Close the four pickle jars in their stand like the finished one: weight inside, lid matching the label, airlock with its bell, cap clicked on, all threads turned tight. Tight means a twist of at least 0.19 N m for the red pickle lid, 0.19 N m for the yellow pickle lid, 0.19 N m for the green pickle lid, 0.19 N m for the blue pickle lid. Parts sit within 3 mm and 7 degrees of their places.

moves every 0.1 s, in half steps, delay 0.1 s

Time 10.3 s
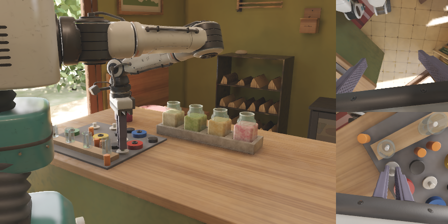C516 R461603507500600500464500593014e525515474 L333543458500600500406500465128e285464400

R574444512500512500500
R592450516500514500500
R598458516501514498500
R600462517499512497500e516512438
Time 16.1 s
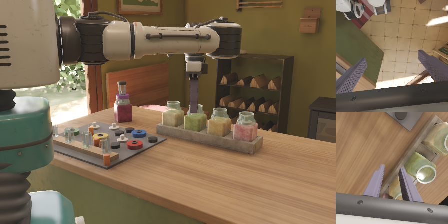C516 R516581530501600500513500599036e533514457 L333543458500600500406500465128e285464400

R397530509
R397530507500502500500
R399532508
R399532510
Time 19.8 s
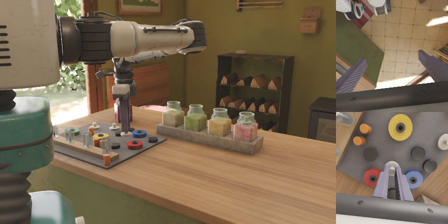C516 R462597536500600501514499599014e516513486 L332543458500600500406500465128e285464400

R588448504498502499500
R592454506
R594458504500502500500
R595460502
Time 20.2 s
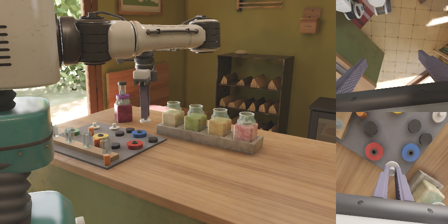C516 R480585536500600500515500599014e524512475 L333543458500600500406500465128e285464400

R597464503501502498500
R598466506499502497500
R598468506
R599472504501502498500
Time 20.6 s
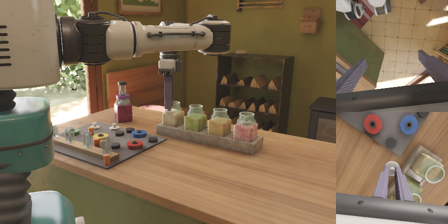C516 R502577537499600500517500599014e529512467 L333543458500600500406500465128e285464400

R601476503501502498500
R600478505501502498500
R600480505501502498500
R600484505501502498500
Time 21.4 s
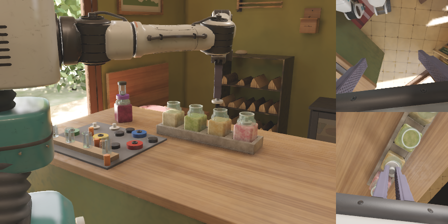C516 R546568538499600500520500598014e529512466 L333543458500600500406500465128e285464400

hold
hold
hold
R489520500
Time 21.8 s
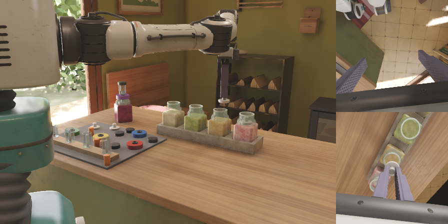C516 R549568538500600500520500598014e529512467 L333543458500600500406500465128e285464400

R478538501
R485544501
R496540501
R500534500
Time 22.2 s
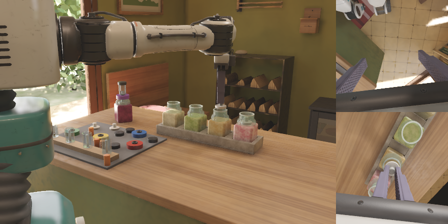C516 R546575539501600500520500598014e530512466 L333543458500600500406500465128e285464400

R500528500
R500522500
R500516500
R500508500
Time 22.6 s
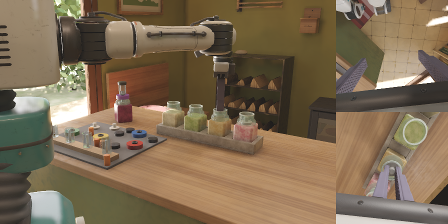C516 R546582539500600500520500598014e530513465 L333543458500600500406500465128e285464400

R500502500
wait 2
R500500500500500500510
R500500500500500500504
hold
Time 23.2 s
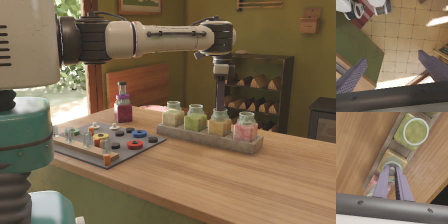C516 R546583539500600500520500598014e530513465 L333543458500600500406500465128e285464400

hold
R500500500500500500494
R500500500
R500496500
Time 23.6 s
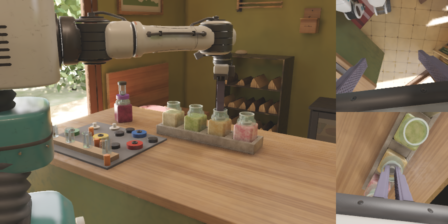C516 R546583539500600500520500598013e530513465 L333543458500600500406500465128e285464400

R493478502
R481462506500502500523
R450464516
R418472526
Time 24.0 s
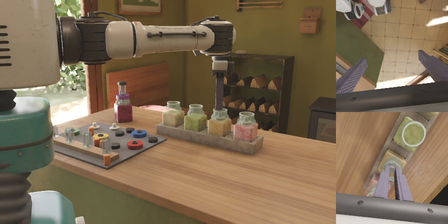C516 R544578539500600500520500598013e530512465 L333543458500600500406500465128e285464400

R402482530500502500500
R397490531
R397498531
R397502533499502502500
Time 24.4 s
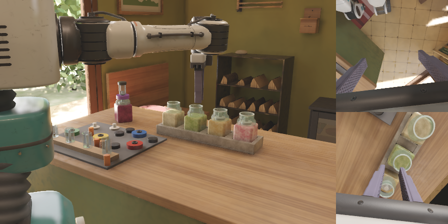C516 R524574545501600500521500598036e527512470 L333543458500600500406500465128e285464400

R397504533
R397508531500502500500e469494544 Le500500500
R397512531502502501500
R397512531502502501500
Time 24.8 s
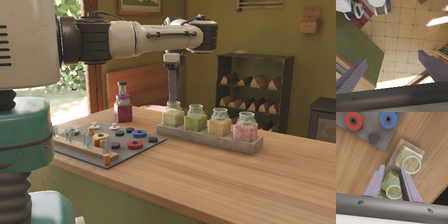C516 R501575552501600499523500597036e521512480 L333543458500600500406500465128e285464400

R400518530499502502500
R399520532499502502500
R399524532
R402528530502502501500
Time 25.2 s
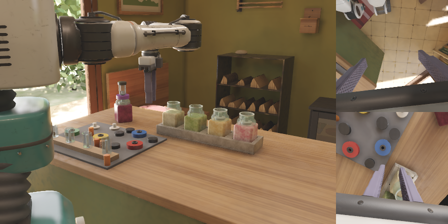C516 R479578559500600500524500597036e511512492 L333543458500600500406500465128e285464400

R404534529
R407540528500502500500
R411550527
R418556526502502501500
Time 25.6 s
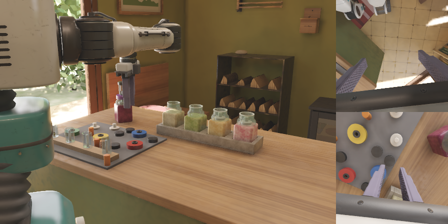C516 R457586566500600499526501597036e496515502 L333543458500600500406500465128e285464400

R440556519
R462548512
R481528506
hold
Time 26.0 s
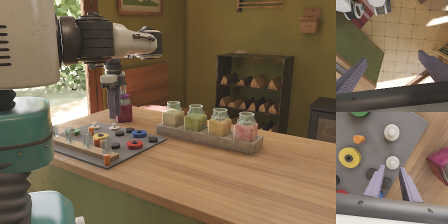C516 R444597570500600500527500596036e483520507 L333543458500600500406500465128e285464400

hold
R502498501
hold
R500504500
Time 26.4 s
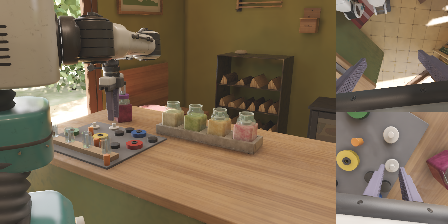C516 R443599571500600500527500596036e483521508 L333543458500600500406500465128e285464400

R500510500
R502522501
R502530501
R500526500
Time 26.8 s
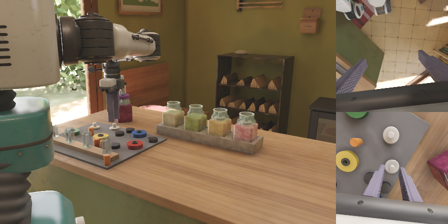C516 R443601571500600500527500596036e482522508 L333543458500600500406500465128e285464400

R500516500
hold
R500502500
R500500500500500500475
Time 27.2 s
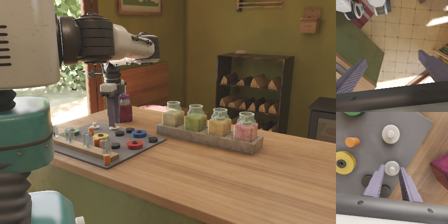C516 R443605571500600500527500596036e482524507 L333543458500600500406500465128e285464400

hold
hold
hold
hold
hold
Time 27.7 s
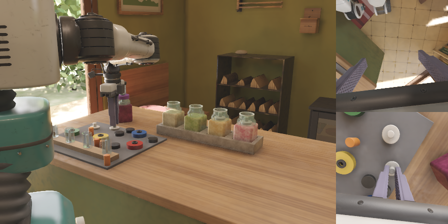C516 R443605571500600500527500596015e482524507 L333543458500600500406500465128e285464400

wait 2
R511484498
R525466494500502500500
R548448490
R565438485e558462481
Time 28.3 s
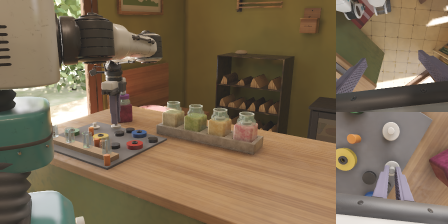C516 R446601570500600500527500596015e485522507 L332543458500600500406500465128e285464400

R574434484500502500500e559466477
R576434483498504499500e558472470
R578436484
R581438482
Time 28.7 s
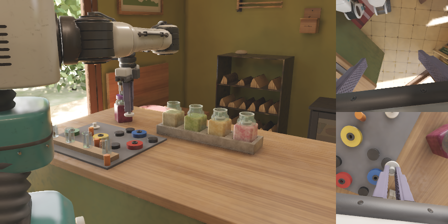C516 R461587567500600501529499596015e498515501 L333542458500600500406500465128e285464400

R581440482500502500500
R583442483
R585446482498502499500
R588450481498502499500
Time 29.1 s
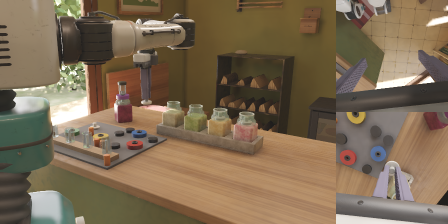C516 R479574563500600501530499595015e509511493 L333543458500600500406500465128e285464400

R590456481
R592462480500502500500
R597472480500504500500
R599484480
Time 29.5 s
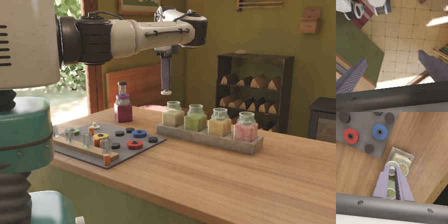C516 R499564558499600500531500595015e516509486 L333543458500600500406500465128e285464400

R597502480499502497500
R592518480
R574528484501502498500
R551530489
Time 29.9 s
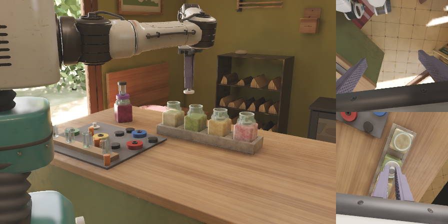C516 R520564554500600500533500594015e521510480 L333543458500600500406500465128e285464400

R525520494
hold
hold
R499498502
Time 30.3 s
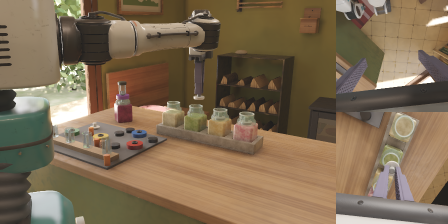C516 R527568552500600500533500594015e523511477 L333543458500600500406500465128e285464400

hold
hold
R488520498
R480540497
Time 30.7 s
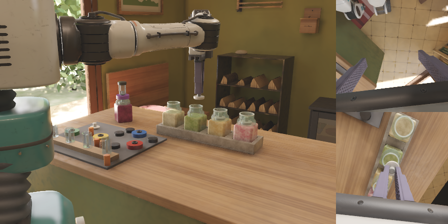C516 R527568552500600500534500594015e523511478 L333543458500600500406500465128e285464400

R486544497
R496540501
R500534500
R500528500
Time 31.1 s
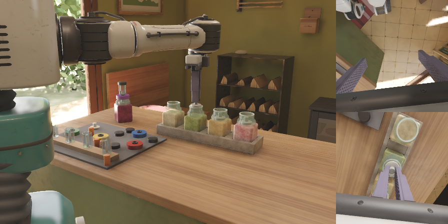C516 R524577552500600500534500594015e524512477 L333543458500600500406500465128e285464400

R500522500
R500516500
R500510500
hold
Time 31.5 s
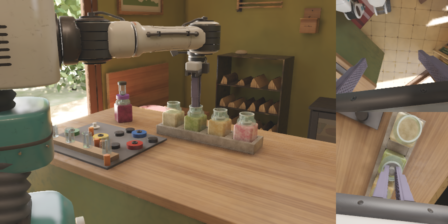C516 R525582552500600500534500594015e524513477 L333543458500600500406500465128e285464400

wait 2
R500498500500500500510
R500498500500500500504
R500500500500500500497
R500500500
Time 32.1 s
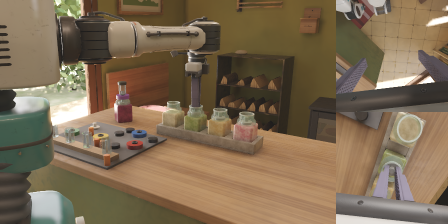C516 R524582552500600500534500594017e524513477 L333543458500600500406500465128e285464400

hold
hold
hold
hold
R497488501
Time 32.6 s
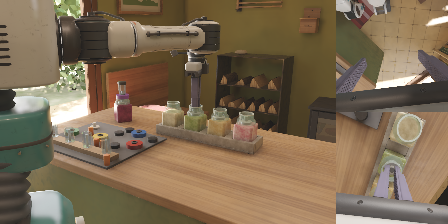C516 R525582552500600500534500594012e524513477 L333543458500600500406500465128e285464400

R493468502
R473458505500502500524
R440460512
R415474518
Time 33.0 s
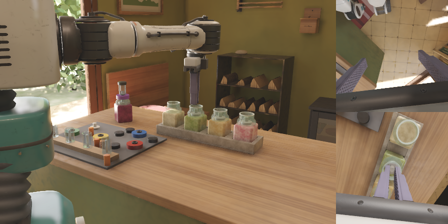C516 R522577552500600500534500594012e523512477 L333543458500600500406500465128e285464400

R402492518e478490530 Le500500500
R400506519500502500500
R401516520
R401524520499502502500
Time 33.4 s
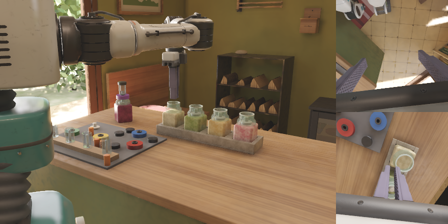C516 R502574557501600501535499594012e519511483 L333543458500600500406500465128e285464400

R401526520499502502500
R402528518
R404530518500502500500
R403530520
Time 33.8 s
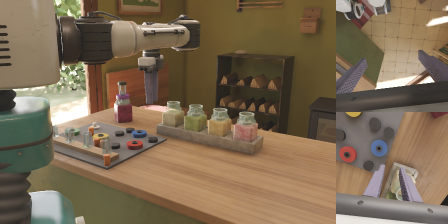C516 R480579561500600500536500593036e510512492 L333543458500600500406500465128e285464400

R404532518
R406534519501502503500
R406534519
R406532519502502501500e433508533
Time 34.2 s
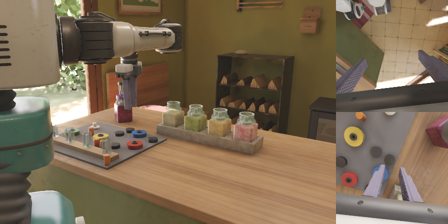C516 R459587565500600500538500593036e498515501 L333543458500600500406500465128e285464400

R404532518
R404530518500502500500
R407532517
R415526518
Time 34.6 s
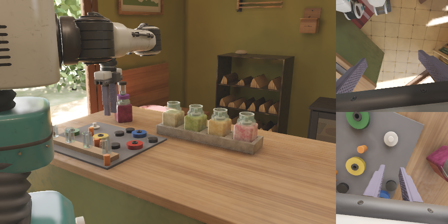C516 R438594569500600499539500592036e480518509 L333543458500600500406500465128e285464400

R431520513
R456512510502502501500
hold
R497500501
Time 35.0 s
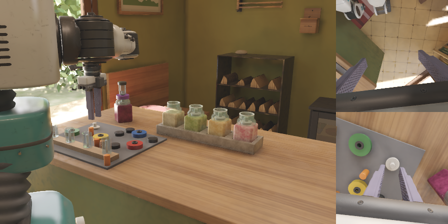C516 R422598572500600499540500592036e464521511 L332543458500600500406500465128e285464400

hold
hold
R502504501
R502512501
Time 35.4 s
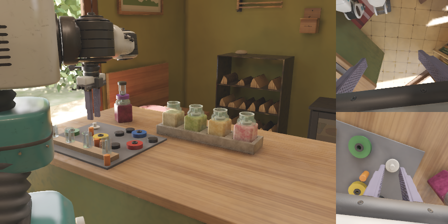C516 R422598573500600500540500592036e464521511 L333543458500600500406500465128e285464400

R502524501
R499530502
R499526502
R500514500
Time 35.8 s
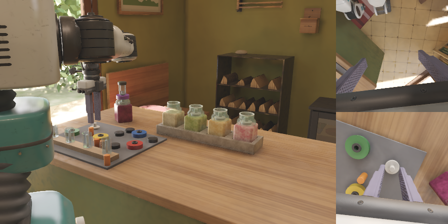C516 R422603573500600500540500592036e463523511 L333543458500600500406500465128e285464400

R498506499
R500502500
hold
R500500500500500500475
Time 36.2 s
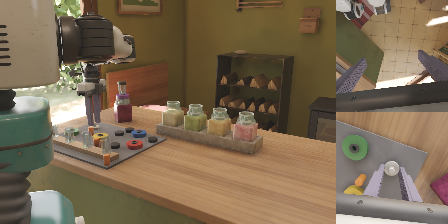C516 R422605573500600500540500592036e463524511 L333543458500600500406500465128e285464400

hold
hold
hold
hold
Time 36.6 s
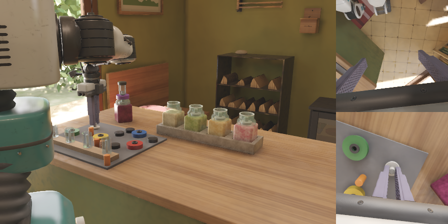C516 R422605573500600500540500592015e463524511 L333543458500600500406500465128e285464400

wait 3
R511482500
R529462498
R555448496
R574444495500498500500
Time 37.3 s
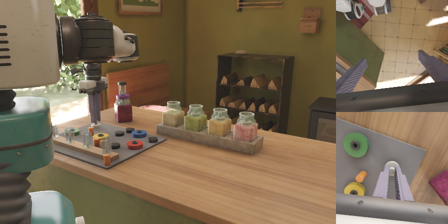C516 R425601573500600500540500592014e467522511 L332543458500600500406500465128e285464400

R587444493
R593446491
R593450491
R594454494
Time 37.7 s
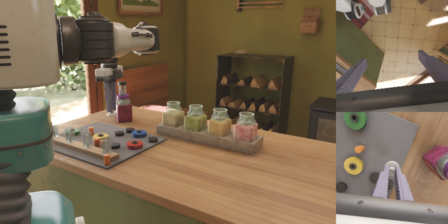C516 R443589571500600501539499592014e484516507 L333543458500600500406500465128e285464400

R594456494
R596458492
R598460493
R599464491498498499500
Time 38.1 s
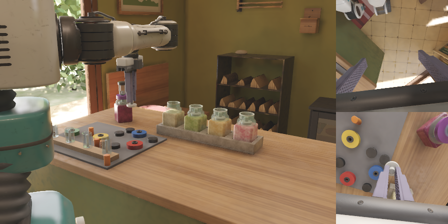C516 R464579569500600501539499592014e497512501 L333543458500600500406500465128e285464400

R599466491
R601468492
R601474492
R598480493
